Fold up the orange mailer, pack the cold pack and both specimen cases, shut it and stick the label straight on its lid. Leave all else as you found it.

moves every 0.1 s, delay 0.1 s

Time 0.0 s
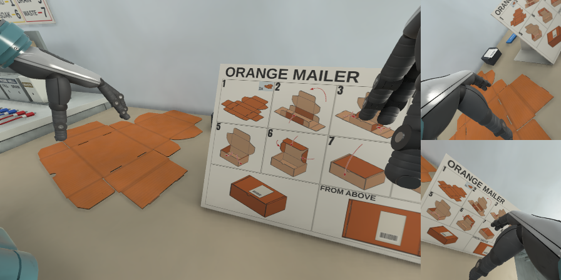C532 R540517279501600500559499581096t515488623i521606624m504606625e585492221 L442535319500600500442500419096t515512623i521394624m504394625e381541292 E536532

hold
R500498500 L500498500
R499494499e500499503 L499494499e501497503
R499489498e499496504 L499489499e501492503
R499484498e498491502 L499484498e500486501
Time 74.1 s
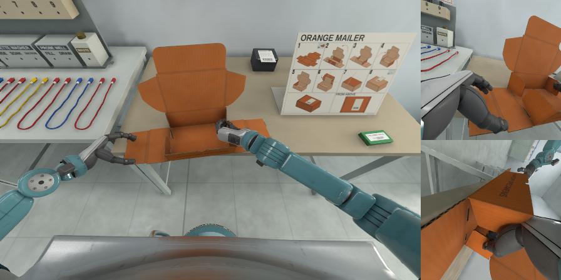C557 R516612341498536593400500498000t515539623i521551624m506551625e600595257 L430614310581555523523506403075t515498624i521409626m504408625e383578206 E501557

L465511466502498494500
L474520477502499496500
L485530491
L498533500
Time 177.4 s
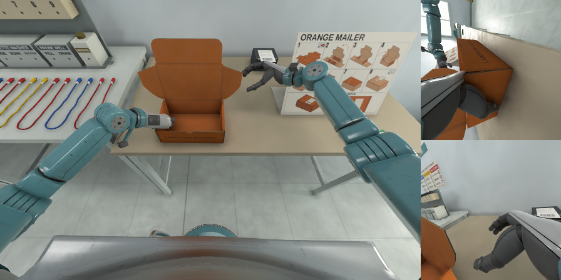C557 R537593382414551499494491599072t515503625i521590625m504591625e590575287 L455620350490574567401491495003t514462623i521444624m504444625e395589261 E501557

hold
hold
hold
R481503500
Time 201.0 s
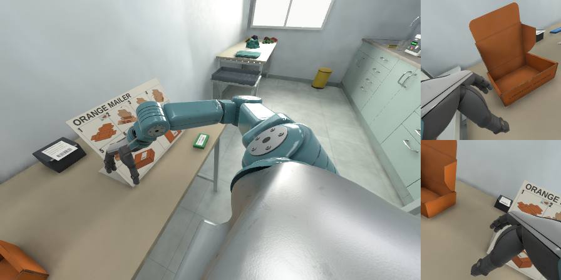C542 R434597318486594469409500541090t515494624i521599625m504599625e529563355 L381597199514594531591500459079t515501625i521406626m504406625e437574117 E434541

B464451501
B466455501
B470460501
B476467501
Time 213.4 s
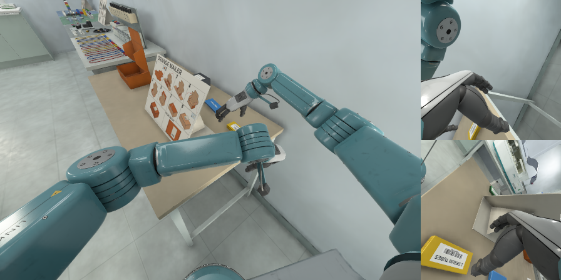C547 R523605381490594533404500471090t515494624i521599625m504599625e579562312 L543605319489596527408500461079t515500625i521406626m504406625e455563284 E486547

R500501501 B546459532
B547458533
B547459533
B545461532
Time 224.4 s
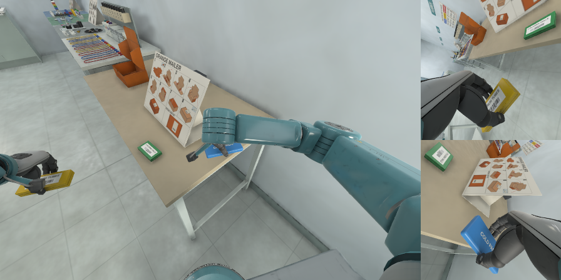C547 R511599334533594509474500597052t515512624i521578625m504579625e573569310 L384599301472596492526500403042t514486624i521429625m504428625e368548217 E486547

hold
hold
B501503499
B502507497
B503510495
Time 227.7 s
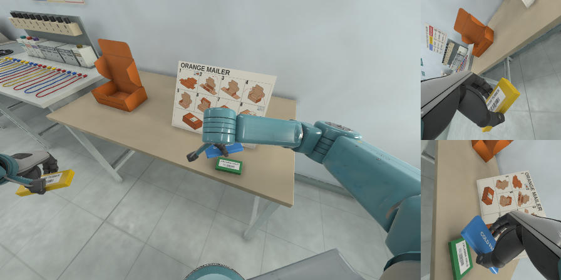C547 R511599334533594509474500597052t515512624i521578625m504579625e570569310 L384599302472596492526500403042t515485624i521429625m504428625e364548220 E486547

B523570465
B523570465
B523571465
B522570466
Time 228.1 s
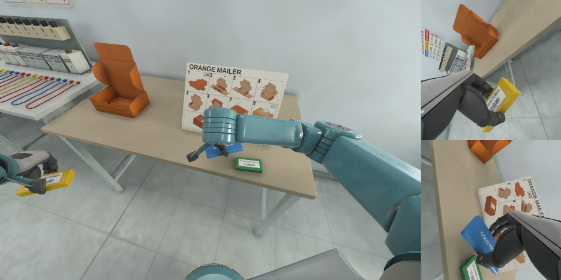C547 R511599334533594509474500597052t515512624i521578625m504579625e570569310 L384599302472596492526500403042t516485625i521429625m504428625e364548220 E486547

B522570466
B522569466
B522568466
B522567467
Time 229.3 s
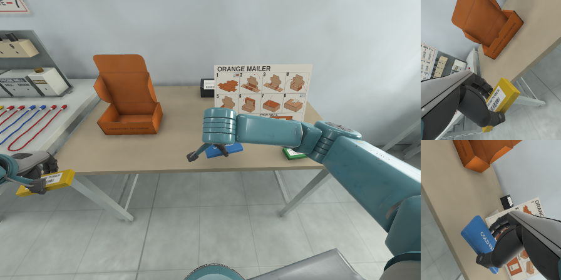C547 R511599334533594509474500597052t515512624i521578625m504579625e571569310 L384599302472596492526500403042t516485625i521429625m504428625e365548219 E486547

B516552474
Lt502468492m500511496 B516550476
B515548477
B514545478
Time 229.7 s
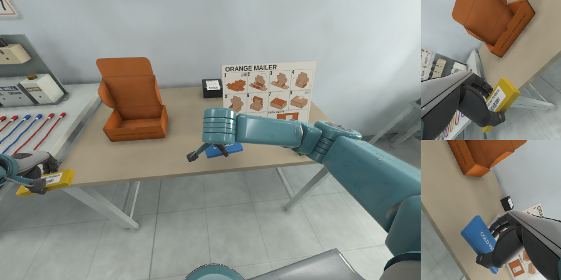C547 R511599334533594509474500597052t515512624i521578625m504579625e571569310 L384599302472596492526500403042t516485624i521429625m504428625e366548219 E486547

B513542479
B512539481
B511536482
B510533484
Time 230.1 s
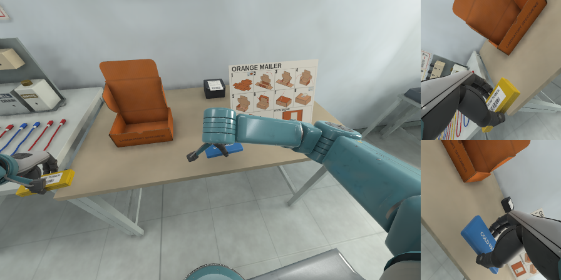C547 R511599334533594509474500597052t515512624i521578625m504579625e572569310 L384599302472596492526500403042t516485624i521429625m504429625e366548218 E486547

B509530485
B508527487
B508524488
B507521490
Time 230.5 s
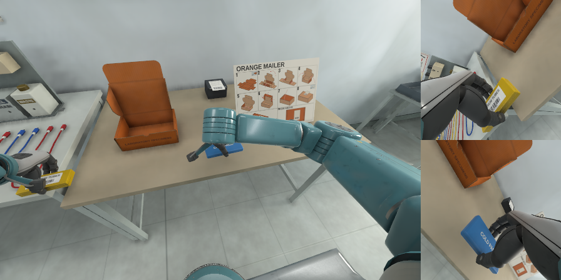C547 R511599334533594509474500597052t515512624i521578625m504579625e572569310 L384599302472596492526500403042t516485624i521429625m504429625e367548218 E486547

B505518491
B504514493
B503511495
B502508497
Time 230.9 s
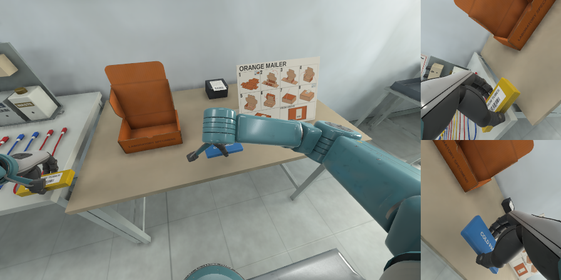C547 R511599334533594509474500597052t515512624i521578625m504579625e573569310 L384599302472596492526500403042t516485624i521429625m504429625e368548218 E486547

B501504498
hold
hold
hold
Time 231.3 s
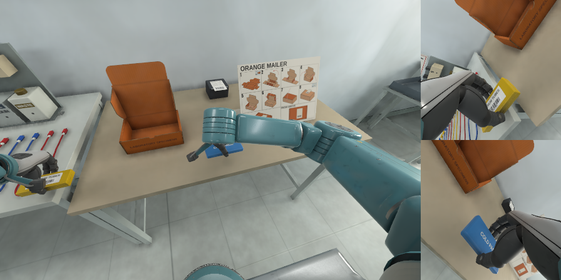C547 R511599334533594509474500597052t515512624i521578625m504579625e573569310 L384599302472596492525500403042t516485624i521429625m504429625e368548217 E486547

hold
hold
B507501500
B520504500
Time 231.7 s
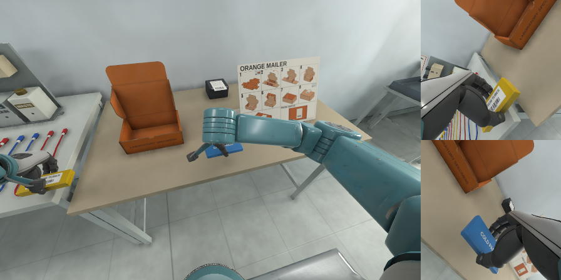C547 R511599334533594509474500597052t515512624i521578625m504579625e573569311 L384599302472596492526500403042t516485624i521429625m504429625e368548218 E486547

B535507500
B546509499
B553510499
B554510499
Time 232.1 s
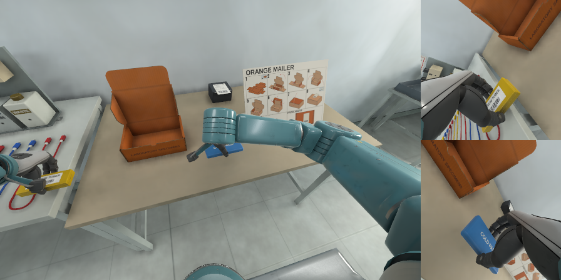C547 R511599334533594509474500597052t515512624i521578625m504579625e572569313 L384599302472596492525500403042t516485624i521429625m504429625e367548220 E486547

Lt501468492 B551509500
B544508500
B533506500
B519504499
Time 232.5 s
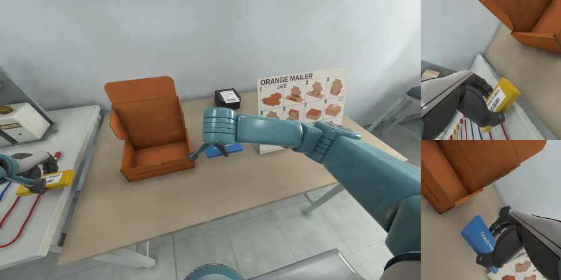C547 R511599334533594509474500597052t515512624i521578625m504579625e573569311 L384599301472596492526500403042t515485624i521429625m504428625e368548218 E486547

hold
hold
hold
Rt502534492
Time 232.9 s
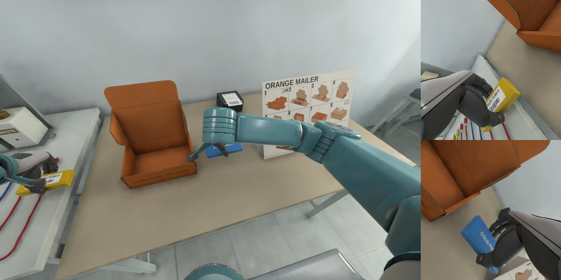C547 R511599334533594509474500597052t515512624i521578625m504579625e573569311 L384599302472596492526500403042t515485624i521429625m504428625e368548218 E486547

hold
hold
hold
R480500497e481495505 L500500502
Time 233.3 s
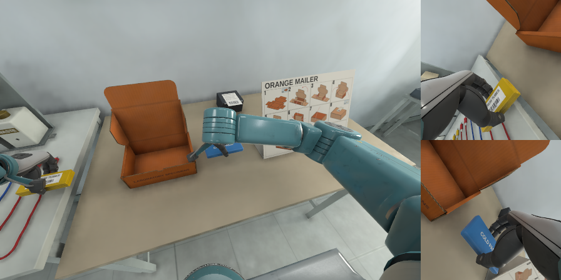C547 R511599334533594509474500597052t515512624i521578625m504579625e573569310 L384599302472596492526500403042t515485624i521429625m504428625e368548217 E486547

R460500493e461489509 L500500503
R449499489e451485509 L499500503
R448499487e449485505
R448499486e449480502
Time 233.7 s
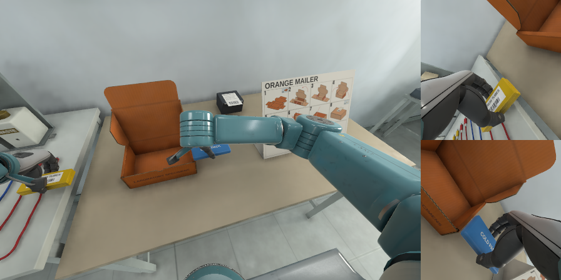C547 R495599331534594509474500597052t515512624i521578625m504579625e554564313 L384599303472596492525500403042t515485624i521429625m504428625e368548218 E486547

R448499487e450474499
R449500493e454469496
R452502501e456471492
R455505515e462481488
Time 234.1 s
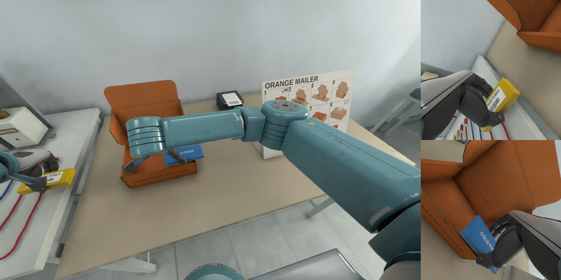C547 R473599327534594509474500597052t515512624i521578625m504579625e533552312 L384599303472596492526500403042t515485624i521429625m504428625e368548218 E486547

R459509526e465497484
R469521524e473512483
R479535515e480520484
R487546508
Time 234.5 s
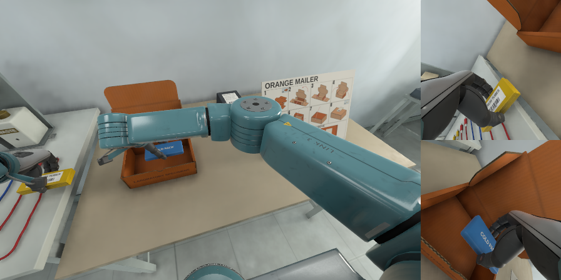C547 R457606335534594508475501597052t515512624i521578625m504579625e519555304 L384599303472596492526500403042t515485624i521429625m504428625e368548218 E486547

R492549503e490531484
R497538500e496526487
R500522500
R501510500
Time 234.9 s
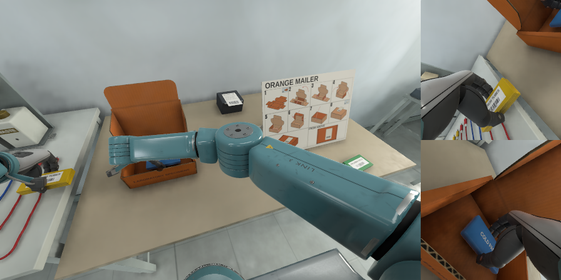C547 R454623336534594509474500597052t515512624i521578625m504579625e516564298 L384599303472596492526500403042t515485624i521429625m504428625e368548218 E486547

hold
Lt503468492i499520494
L500500500
hold
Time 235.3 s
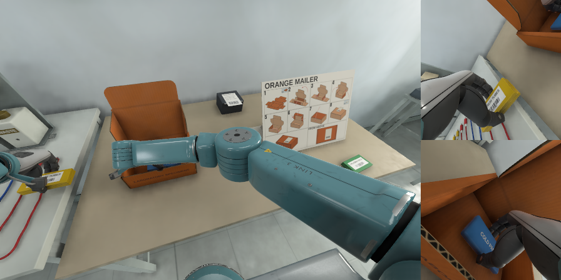C547 R453624337533594510474499597052t515512624i521578625m504579625e516564299 L384599303472596492525500403042t515485624i521429625m504428625e368548218 E486547

hold
hold
L500500499
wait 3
R500500500500500500500
hold
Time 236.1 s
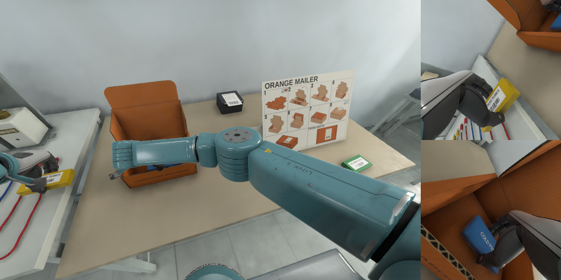C547 R453624337533594510474499597052t515512624i521578625m504579625e516564299 L384599302472596492526500403042t515485624i521429625m504428625e368548218 E486547

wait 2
Rt502531493i499481496m500488497
Rt500514499i500491499m500495499
Rt500499500i500501500m500501500
hold
Rt500499500i500502500m500502500
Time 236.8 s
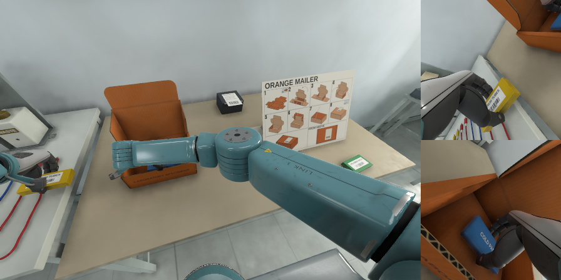C547 R453624337533594510474499597055t515509624i521579625m504580625e516564299 L384599302472596492526500403042t515485624i521429625m504428625e368548218 E486547

Rt500499500i500502500m500502500
Rt500497500i500504500m500504500
Rt500493500i500511500m500509500
Rt500490500i500518500m500513500
Rt500489500i500520499m500514500
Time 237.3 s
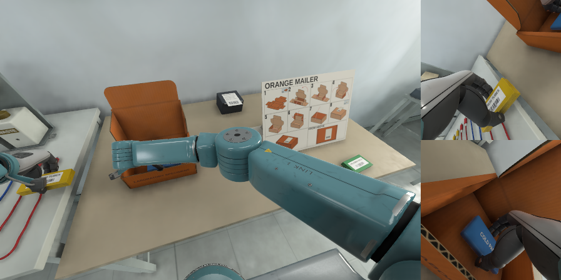C547 R454624337533594510474499597069t515504625i521588625m504587625e516564299 L384599302472596492526500403042t515485624i521429625m504428625e368548218 E486547

Ri500509500m500509500
Ri500499500
Rt501500500
hold
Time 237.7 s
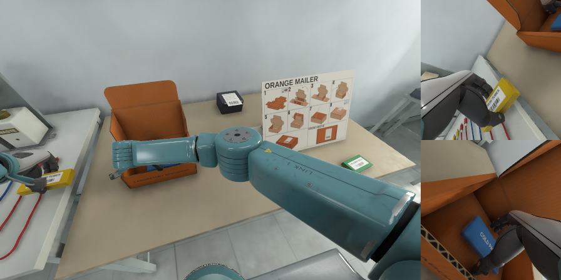C547 R454624337533594510474499597089t515495625i521598626m504598626e516564299 L384599302472596492526500403042t515485624i521429625m504428625e368548218 E486547

hold
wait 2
R500485499499500500500
R501464498
R503452497
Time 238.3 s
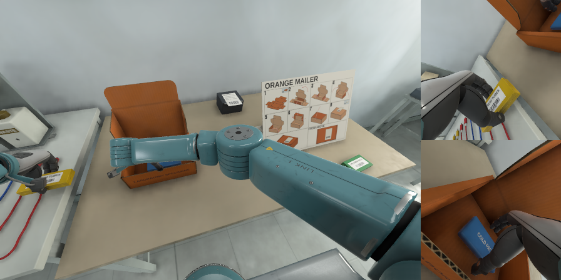C547 R454617336533594509474500597088t515495625i521598625m504598626e517561301 L384599302472596492526500403042t515485624i521429625m504428625e368548218 E486547

R506451495
R516463486e517480516
R530479475e528484520
R540490469e533492519
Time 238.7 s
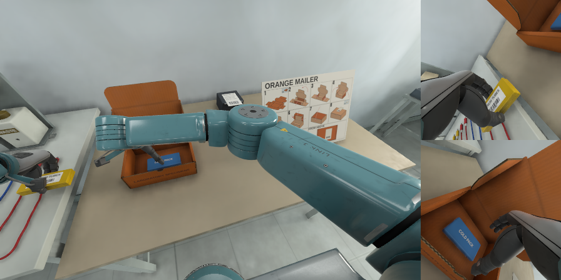C547 R461601330532594510474499596088t515495625i521598625m504599625e525553308 L384599302472596492526500403042t515485624i521429625m504428625e368548218 E486547

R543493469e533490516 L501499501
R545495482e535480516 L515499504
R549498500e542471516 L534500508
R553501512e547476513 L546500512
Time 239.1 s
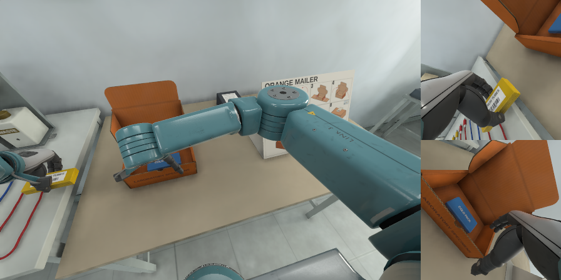C547 R480599323532594510473498596088t515495625i521598625m504599625e542546315 L391599304472596492525500403042t515485624i521429625m504428625e369550224 E486547

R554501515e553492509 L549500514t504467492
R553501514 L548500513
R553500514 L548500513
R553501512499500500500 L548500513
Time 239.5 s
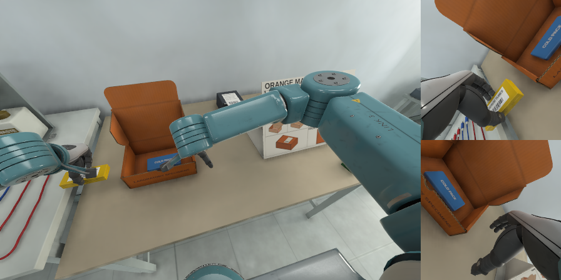C547 R503599329532594509474499597088t515495625i521598625m504599625e565543317 L412599310472596492526500403006t518462620i520444621m504437622e376555242 E486547

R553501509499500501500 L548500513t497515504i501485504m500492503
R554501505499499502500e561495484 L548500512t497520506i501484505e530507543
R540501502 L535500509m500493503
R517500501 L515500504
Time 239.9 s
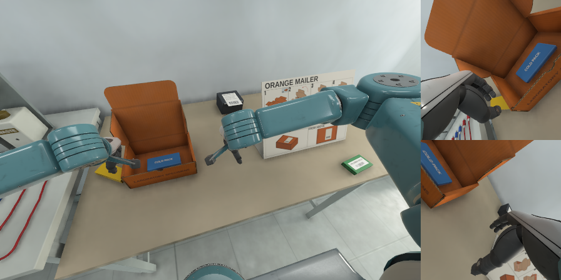C547 R524599332530595509473500596088t515495625i521598625m504599625e588542312 L431599314472596492526500403029t515475624i521431625m504430625e386559259 E486547

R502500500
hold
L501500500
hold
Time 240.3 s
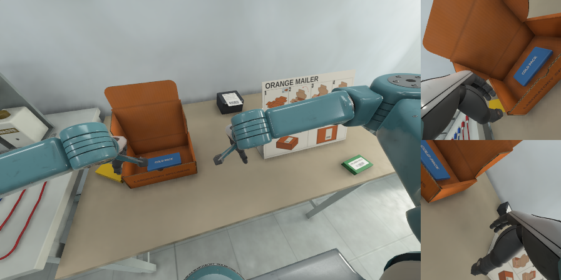C547 R525599332530595509473500596088t515495625i521598625m504599625e590542312 L432599315472596492526500403032t515477624i521430625m504430625e387559259 E486547

L500500500
hold
R510500500500500501500 L494500492500501499500t500504500i500495500m500495500
R531501501499499502500 L481500476500504497500t500510500i500489500m500490500
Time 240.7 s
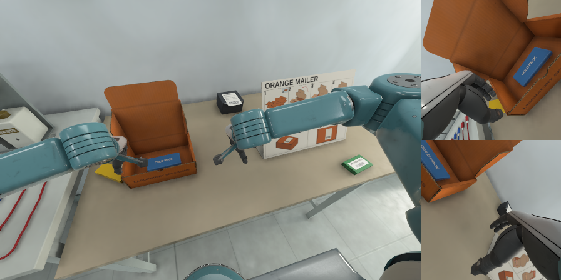C547 R526599332530595508473500596088t515495625i521598625m504599625e591542311 L431599313472596492525500403034t515478624i521429626m504429625e386559258 E486547

R547501501499498503500 L470500462500506495500t500515500i500485500m500485500
R552501500499498504500 L466500457500506494500t500517500i500483500m500483500
R552501501499499504500 L467499463499506494500t500515500i500486500m500486500
R552501502499499503500 L469499475499506494500
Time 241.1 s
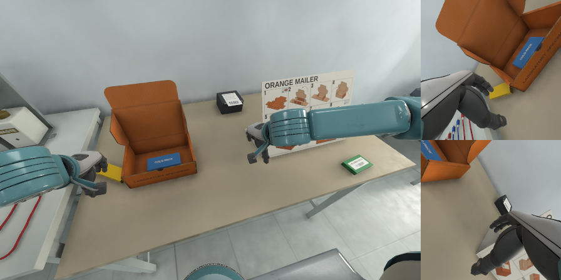C547 R547600332524597507470500596088t515495625i521598625m504599625e615542294 L418599298479598495516498401072t515496625i521409626m504409626e372554232 E486547

R552502501499499503500 L473500496499506494500
R552502501498498504500 L479500524499506494500
R552502502498498504500 L484500544500506494500
R553502502499499504500 L485500552500506495500e505502525
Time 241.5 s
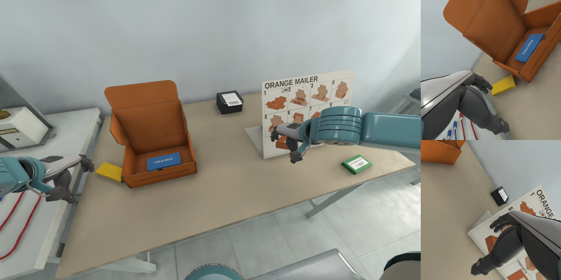C547 R569601333519598506468501595088t515495625i521598625m504599625e630542269 L408599305488599495506496400080t515501624i521406626m504406626e370551225 E486547

R552501501499499503500 L485500552500506495500
R552501501499499503500e510501457 L485500552501507494500
R552502502499499504500e506504462 L485501552501507494500
R552502502499498504500 L485500552500506495500
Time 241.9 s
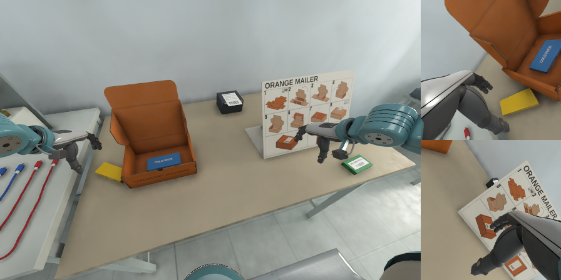C547 R592601333513599504466501594088t515495625i521598625m504599625e635542250 L402599327496600496496496400080t515501624i521406626m504406626e373553238 E486547

R553501501499498503500 L485499552500506495500
R553501501499499503500 L486500552501506495500
R552502501499499503500 L487501548501506495500
R552502501499498503500e500503494 L490502540500506495500
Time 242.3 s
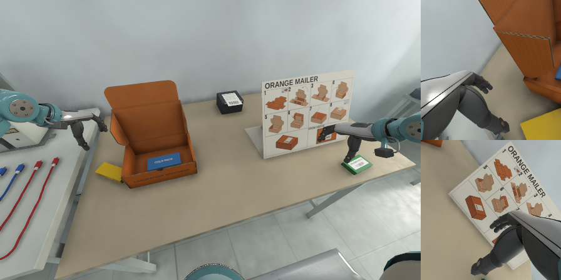C547 R614602334508600503464500593088t515495625i521598625m504599625e636541241 L396599348504600496487496401080t515501624i521406626m504406626e383554255 E486547

R552502501499498503500e500506500 L498502518500506495500
R552501501499498503500e500507506 L511505485500507495500
R551501500498498503500 L519507460500507495500
R551501500499498503500 L522507451500506494500
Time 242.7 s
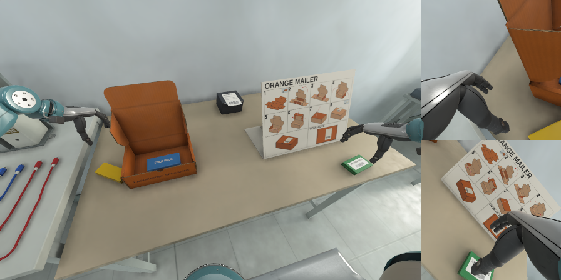C547 R636603334502600501461500592088t515495625i521598625m504599625e636543243 L399601346512599495477498403080t515501624i521406626m504406626e382557253 E486547

R542502501499499502500 L522507451500506494500e476503457
R522501501 L523507452499507494500
R505500501500500500500 L519506460499506495500
L510503478499503496500
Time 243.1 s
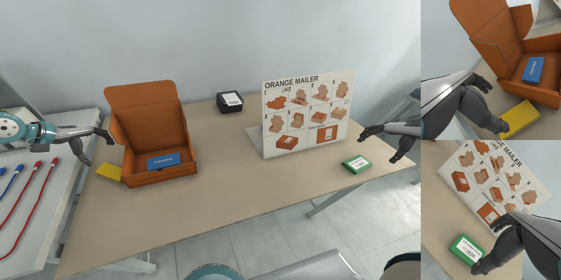C547 R647603334500600500460500592088t515495625i521598625m504599625e635544247 L408603326518598495469501405080t515501624i521406626m504406626e374557237 E486547

hold
hold
hold
R499520498t500504500i500495500m500495500 L500520500t500495500i500504500m500505500
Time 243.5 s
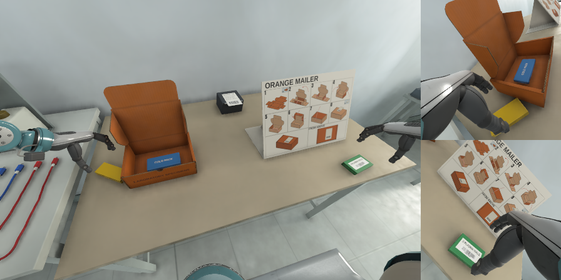C547 R647603334500600500460500592088t515495625i521598625m504599625e635544247 L409603324520598494468500405080t515501624i521406626m504406626e373557235 E486547

R499540496500501500500t500510500i500489500m500490500 L500540500t500490500i500509500m500510500
R499545498t500511500i500488500m500488500 L501545500t500489500i500511500m500512500
R499538499t500510500i500489500m500488500 L500538499500499501500t500489500i500511500m500512500
R500528500500500499500t500510500i500488500m500488500 L500528499t500490500i500511500m500512500
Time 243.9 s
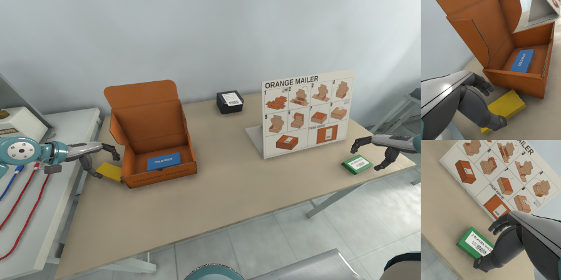C547 R646620333500600500461500592064t516507625i521585625m504586626e635545251 L409620324520598493468500405056t515490625i521418626m504419626e375564236 E486547

R501519499t499510500i500490500m500489500 L501519500t500490500i500511500m500511500
R501510500t500509500i501500500m500495500 L500510500t500491500i500505500m500506500
Rt500505499i500496499m500498499 Lt500501500m500501500
Rt502522497i499485498m500493498 Lt501485498i499510498m500506498
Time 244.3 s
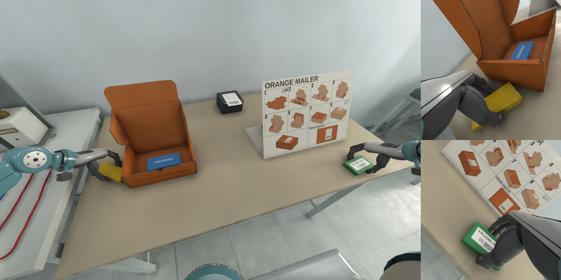C547 R647625334500600500461500592052t515512625i521579625m504579625e634546253 L409625325520598494469500405045t515485625i521425626m504425626e376566236 E486547

Rt503537491i499474494m500487496 Lt502469492i499520495m500512496
Rt503541488i499472493m500486496 Lt504458485i499527491m500515494
Rt504544487i499471492m501484496 Lt504459486m500515495
Ri499470492m501483496 Lt504458485i499529491m500518495
hold
Rt504541487i500472492m500484496 Lt504459486i500528491m501517495
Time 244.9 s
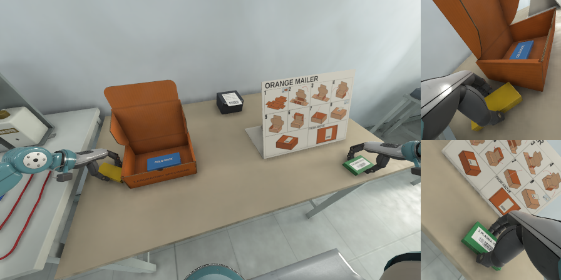C547 R647625334500600500461500592050t515513625i521577625m504577625e635546253 L409625324520598494468500405041t515483625i520427625m504427625e376566236 E486547

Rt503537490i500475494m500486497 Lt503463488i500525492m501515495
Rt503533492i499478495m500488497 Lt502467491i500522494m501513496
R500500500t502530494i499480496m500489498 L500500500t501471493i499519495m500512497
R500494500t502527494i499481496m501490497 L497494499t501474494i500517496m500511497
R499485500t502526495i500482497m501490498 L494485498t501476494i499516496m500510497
